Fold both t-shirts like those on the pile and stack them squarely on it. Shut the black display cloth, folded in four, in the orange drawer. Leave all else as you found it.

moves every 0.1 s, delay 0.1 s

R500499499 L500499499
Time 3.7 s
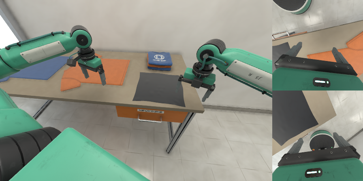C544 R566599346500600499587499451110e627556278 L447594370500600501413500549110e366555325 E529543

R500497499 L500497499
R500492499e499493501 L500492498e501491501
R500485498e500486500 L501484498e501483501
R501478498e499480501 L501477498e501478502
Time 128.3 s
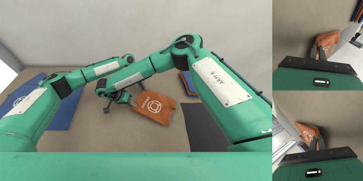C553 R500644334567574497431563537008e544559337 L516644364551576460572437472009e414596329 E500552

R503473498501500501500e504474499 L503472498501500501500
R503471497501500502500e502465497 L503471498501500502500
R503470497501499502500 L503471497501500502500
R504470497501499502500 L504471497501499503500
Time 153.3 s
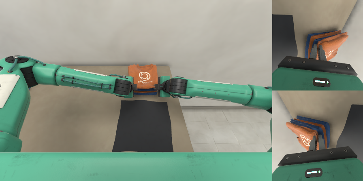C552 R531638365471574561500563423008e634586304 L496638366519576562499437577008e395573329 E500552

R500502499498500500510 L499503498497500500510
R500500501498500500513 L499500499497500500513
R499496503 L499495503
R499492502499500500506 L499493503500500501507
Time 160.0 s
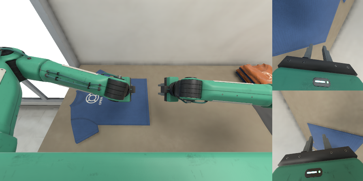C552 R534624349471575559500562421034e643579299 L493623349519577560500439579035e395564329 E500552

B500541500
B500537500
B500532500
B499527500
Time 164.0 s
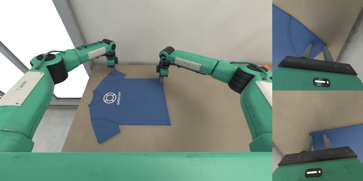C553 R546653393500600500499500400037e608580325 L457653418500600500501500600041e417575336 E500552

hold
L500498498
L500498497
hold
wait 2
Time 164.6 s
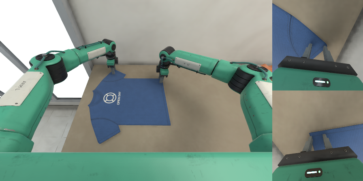C553 R546653393500600500499500400037e608580325 L457653417500600500501500600041e417575335 E500552

R499500499 L499501499
R499503499 L499503499
R500505499 L498505498
R500506498 L498505498
R500505498 L498504498
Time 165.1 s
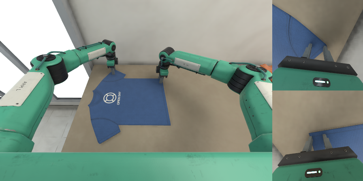C553 R546654393500600500499500400037e608581325 L457654418500600500501500600041e417576335 E500552

R500504498 L499503499500500500497
R500503499500500500497 L499503499500500500496
R500503500
R500503500 L499503498500500500503
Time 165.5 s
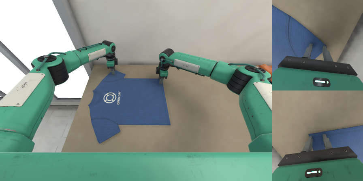C552 R546656393500600500499500400035e608582326 L456655418500600500501500600037e417577336 E500552

hold
R500503499
hold
R500503499500500500497 L499502498499500501495
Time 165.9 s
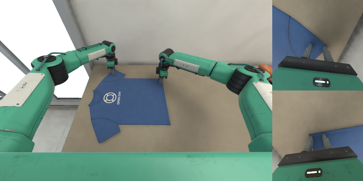C552 R546656393500600500499500400035e607582326 L456655418501600501501499600040e417577336 E500552

R500503498500500500496 L499503497
R500502497500500500492 L499503497500500500494
R500502496500500500504 L499502496
R500503496500500500490 L499502495500500500495
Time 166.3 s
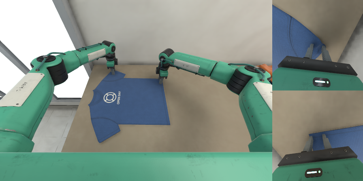C552 R546656393500600500499500400034e608582326 L456655417500600501501499600030e416577336 E500552

R500503496 L499502495
R500502496500500500493 L499502495499500500496
R500502496 L500502496
R500503496500500500497 L500502496500500501495
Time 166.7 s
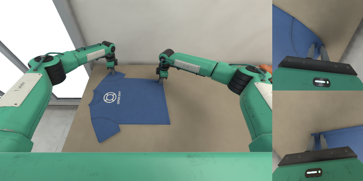C552 R546656392500600500499500400019e609582325 L456655416501600500501500600022e415577335 E500552

R500503496 L500502495
R500503496500500500496 L499503495500500500495
R500502496 L499502495
R500503495500500500494 L499502495499500500494
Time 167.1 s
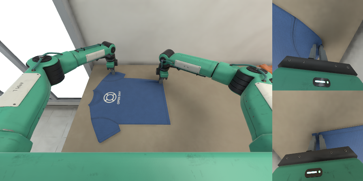C552 R546656391500600500499500400013e609582325 L456655415500600501501499600012e413576335 E500552

R500503494500500500494 L499503494499500500494
R500503494 L500503494
hold
L499502498
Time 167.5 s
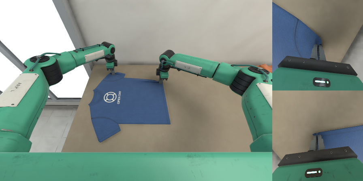C552 R546656389500600501499501400005e610582324 L456655413500600500501500600005e411576334 E500552

hold
hold
L500503498
R500502498
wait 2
R500500499500500500500 L499499498501500501500
R500498500501500499500 L499496498502500501500
R500496501503500499500 L500492499503500500500
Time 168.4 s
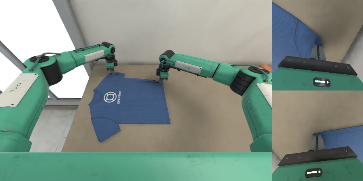C553 R546656389500600501499501400005e610582324 L456655413500600501501499600005e411576334 E500552

R500493501503500500500 L499489499503500500500
R501491502504500500500 L499485499504500500500
R500489503505500500500 L500483499505500500500
R500488504506500500500 L500479500506499500500
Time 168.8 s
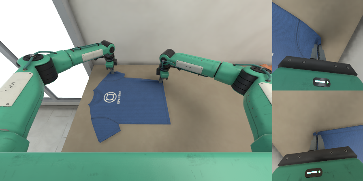C553 R546653390500600505499505400005e612581323 L456651413500600505502495600005e407574333 E500552

R500486506507500500500 L499476500506500500500
R500484508508500500500 L500472500507500500500e489484497
R500483509508500500500 L499470499509500500500
R500484511509500500500 L500468498509500500500
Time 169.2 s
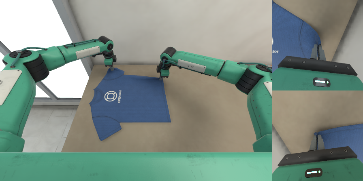C553 R546648393500599515499515401005e614578323 L456641413500599514501486599005e401568332 E500552

R500484512510500500500 L499467497509500500500
R500484513510500500500 L500466497509500500500
R500483513510500500500 L500466497510500500500
R500483512509500500500 L500466497510500500500e490483495
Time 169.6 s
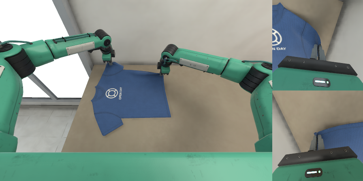C553 R546642398500596528499528404005e616576322 L456628413500596528501472596005e394561329 E500552

R500482511509500500500 L500466497509500500500e490483494
R500480509509500500500 L500466498508500500500e491485494
R500477508509500500500 L499465499508500500500e494486496
R500476505508500500500 L499467498507500500500e495488496
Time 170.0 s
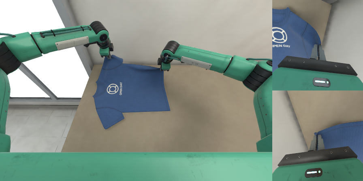C553 R546634403500592540499540408005e617573322 L456614412500591540501460591005e389554326 E500552

R500473505507500500500 L500465499507500500500e496487496
R500470505507500500500 L500465499507500499500
R500469505506500500500 L500465499507500500500
R500467504506500499500 L500465499506500500500
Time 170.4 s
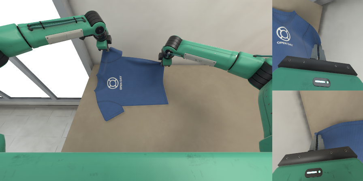C553 R546623406500587549499549413005e619569321 L456600412500587549501451587005e385547323 E500552

R501466504506500499500 L500467499506500500500
R501465504507500500500 L500466499507500500500
R500464503507500500500 L500466499507500500500e499487497
R500464503507500500500 L500465499506500500500e500485497
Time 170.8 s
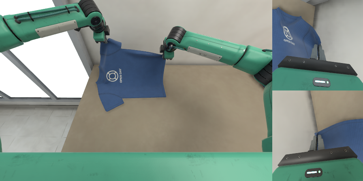C553 R547610408501582557499557418005e620564321 L456586412500582557501443582005e384543321 E500552

R500465502506500500500 L500466499506500500500
R500465501506500500500 L500465499506500500500
R500465501506501500500 L500466499506500500500
R500466501506501500500 L500465499506500500500
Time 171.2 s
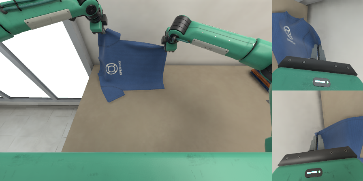C553 R546597410501577563500563423005e621559320 L456573412500577564501436577005e382537319 E500552

R500466500505500500500 L500465499506500500500
R500466499505500500500e499485499 L500465499505500500500e503487498
R500466499505500500500 L500465499505500500500e503486497
R500465500505500500500 L500465498505500500500e504487498
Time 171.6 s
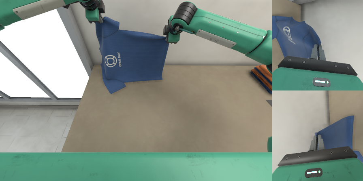C553 R546582410501571570499570429005e622554319 L456558412500571570501430571005e382532318 E500552

R501465500504500500500 L500466498504500500500e504488498
R500466500504500500500 L500465499504500500500
R500466500505500500500 L500465499505500500500
R500466499505500500500 L500466499505500500500
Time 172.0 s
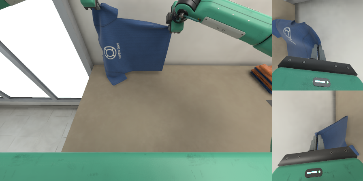C553 R547567411501567574499574433005e622548319 L456543412500567574501426567005e383526316 E500552

R500466499504500500500 L500468499505500500500
R500470499504500500500 L500470499504500500500
R500474499504500500500 L499474499504500500500
R500477499503500500500 L500477499e504491498
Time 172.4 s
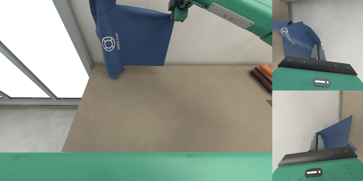C553 R547554411501562578499578438005e621543319 L456530412500562579501421562005e384522315 E500552

R499480500503500500500 L500480499503500500500
R500483499 L500484498503499500500
R500487499502500499500 L500487498
R500489499 L500489499501500500500
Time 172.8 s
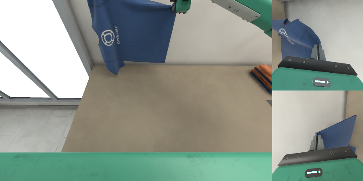C553 R547546411501559581499581441005e620540318 L456522412500559581501419559005e385519314 E500552

R500491499501500500500 L500491499
R500494499 L500494499501500500500
hold
hold
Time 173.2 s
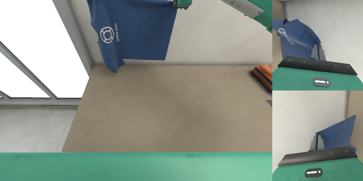C553 R547543411501558581499581442005e620539318 L456519412500558581501419558005e386518314 E500552

R500499498
hold
hold
hold
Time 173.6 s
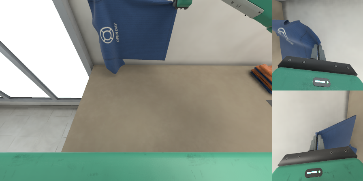C553 R546542411501558581499581442005e620539318 L456519413500558582501418558005e386518314 E500552

hold
hold
hold
hold
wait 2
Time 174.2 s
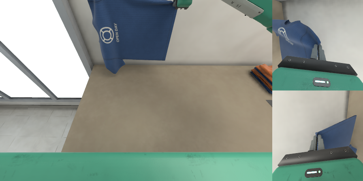C553 R547542411501558581499581442005e620539318 L456519413500558582501418558005e386518314 E500552

hold
hold
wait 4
B500499500
B499493500
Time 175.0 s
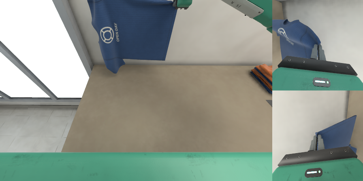C553 R547542411501558581499581442005e620539318 L456519413500558582501418558005e386518314 E500552

B498483500
B497473500
B496464499
B495455499
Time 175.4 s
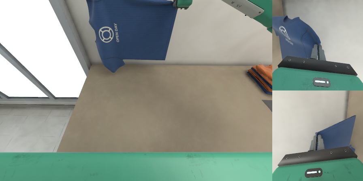C553 R547542411502558581500581442005e621539318 L456519413500558582500418558005e388518314 E500552

B494448499
B493443499
B493438499
B493432499
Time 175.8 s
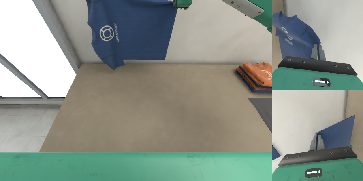C553 R547543411501558581499581442005e617539319 L456519412500558582501418558005e383518314 E500552

B492430499
B492428499
B492428499
B492430499
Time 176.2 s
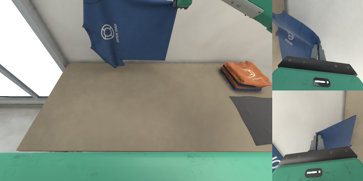C553 R547543411501558581499581442005e620539318 L456519413500558582501418558005e386518314 E500552

B492433499
B493438499
B493443499
B494450499
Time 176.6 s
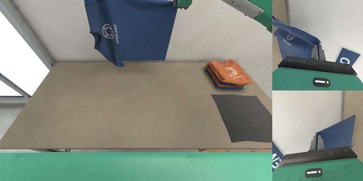C553 R546543411501558581499581442005e616539319 L456519413500558582501418558005e383518314 E500552

B495458499
B496466499
B497475500
B499484500
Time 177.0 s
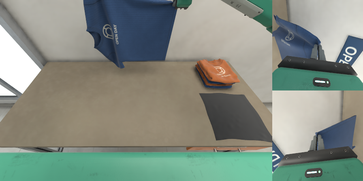C553 R546543411501558581499581442005e617539319 L456519413500558582501418558005e384518314 E500552

hold
hold
hold
hold
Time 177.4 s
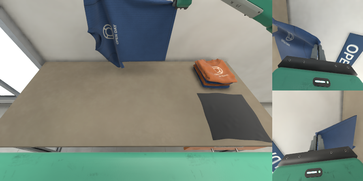C553 R546543411501558581499581442005e620539318 L456519413500558582501418558005e386518314 E500552

hold
hold
hold
hold
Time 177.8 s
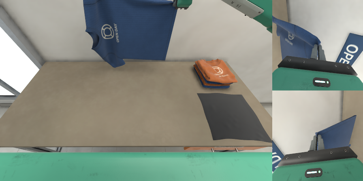C553 R547542411501558581499581442005e620539318 L456519413500558582501418558005e386518314 E500552

hold
hold
hold
hold
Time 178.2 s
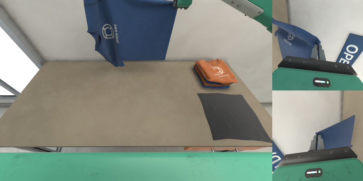C553 R547542411501558581499581442005e620539318 L456519413500558582501418558005e386518314 E500552

hold
hold
hold
hold
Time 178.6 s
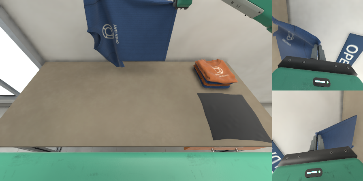C553 R547543411501558581499581442005e620539318 L456519413500558582501418558005e386518314 E500552

R502499500 L502499500
R503499503 L503499502
R505499505 L505499504
R506499506 L506499506
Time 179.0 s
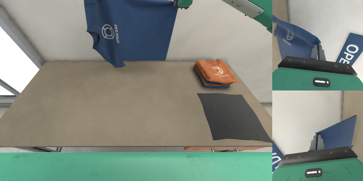C553 R547543412501558581499581442005e620539318 L457519414500558582501418558005e387518314 E500552

R507498508 L507498508
R508498510 L508498510
R510498513 L511498512
R512499515 L512499514
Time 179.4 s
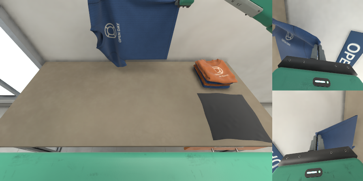C553 R551542417501558581499581442005e620539319 L460519418500558582501418558005e391518317 E500552

R514499517501499500500 L514498515
R515499518 L514498516
R515498518 L514498517
R513498518 L514499517
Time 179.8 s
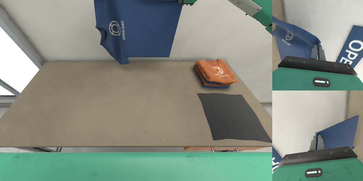C553 R556542423501558582500582442005e620541319 L465519424500558581501419558005e399518321 E500552

R513498517 L513499516
R513498516 L513498515
R511498513501500500500 L511498512e521499507
R509498511 L509498510501500499500
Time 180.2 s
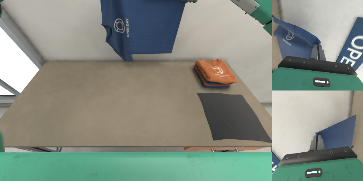C553 R562542432500558582500582442005e618541320 L472519432500558581501419558005e408518325 E500552

R507498508 L506498508
R505498506 L505499506
R503498505 L504499505
R503498504 L503498503
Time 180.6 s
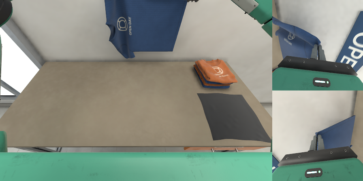C553 R565542436500557582500582443005e617542320 L475519436500558582500418558005e413518326 E500552

hold
L500499499
hold
hold
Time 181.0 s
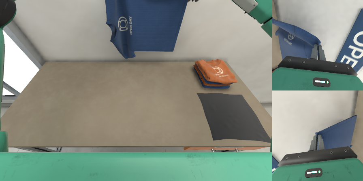C553 R566542437500557582500582443005e617542321 L476518437500558582500418558005e415518327 E500552

R499499499
hold
hold
hold
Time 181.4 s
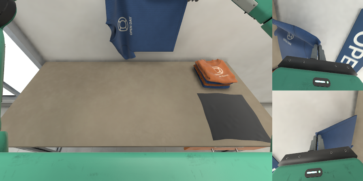C553 R566542437500557582500582443005e617542321 L476519437500558582500418558005e415518327 E500552

hold
hold
hold
hold
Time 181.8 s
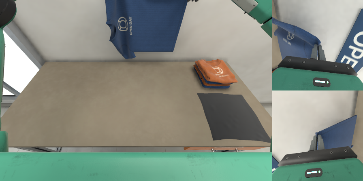C553 R566542437500557582500582443005e617542321 L476519437500557582500418557005e415518327 E500552

hold
hold
hold
hold
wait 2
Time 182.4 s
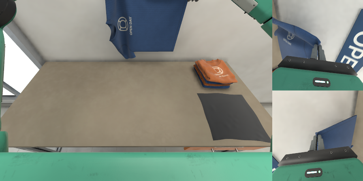C553 R566542437500557582500582443005e617542321 L476519437500557582500418557005e415518327 E500552

hold
hold
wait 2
R499501497 L499501497
R499504496 L499504495
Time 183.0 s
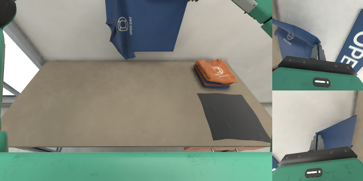C553 R566542437500557582500582443005e617542321 L476519437500557582500418557005e415518327 E500552

R500508494499500500500 L499508494499500500500
R500510493498500500500 L500511493
R499514491498500500500 L500515491498499500500
R499517489498500500500 L499518488498500500500
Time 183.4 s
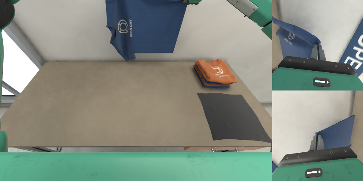C553 R566546435500559581500581441005e618543320 L476523435500558581500419558005e413519327 E500552

R500520486497500500500 L499520485497500500500
R499520483497499500500 L499522483497500500500e490506499
R499521481497500500500 L499522481497500500500
R500521480497500500500 L499521480497500500500
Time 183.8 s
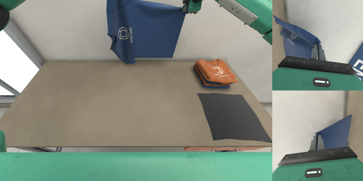C553 R566555429500562579500579438005e622546318 L476532429500562579500421562005e408521326 E500552

R499519479497500500500 L499519479496500500500
R500519478496500500500 L499519478496500500500
R500519477496500500500 L499518476497500500500
R499519477497500500500 L499518476497500500500
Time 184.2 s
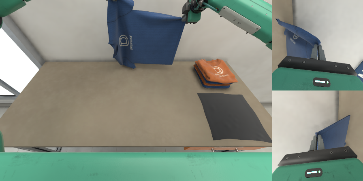C553 R566563421500566576500576434005e627550314 L476540421500565576500424565005e402524325 E500552

R499519476497500500500e510505492 L499519476496500500500
R500519477496500500500e509503492 L499519477496500500500
R500519478496500500500 L499520477496500500500
R499520478496500500500 L499520477496500500500
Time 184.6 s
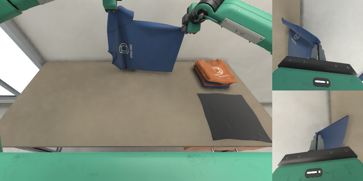C553 R566572412500569572500572431005e632552310 L475549412500569573500427569005e397526324 E500552

R499519478496500500500 L500519478496500500500e494503498
R500519478496500500500 L499519478496500500500
R500519478496500500500 L499519478496500500500
R499520478496500500500 L500520478496500500500
